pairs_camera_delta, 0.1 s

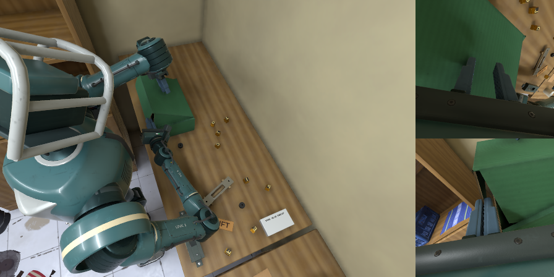R -261 -77 985, -42 -71 56, 82 -2 58, 2. L -200 -230 1050, 29 76 59, 61 33 -72, 30. Base. Camera 965, 8 -53 -85

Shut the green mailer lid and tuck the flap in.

R: position x=+4 y=+4 z=+11 rotation rx=+3.8 ry=+8.5 rz=-4.9 grip=-2 | L: position x=-5 y=+5 z=+5 rotation rx=-0.2 ry=-0.3 rz=+0.1 grip=+1 | base forward=+0 left=+0 turn_left=+0.0
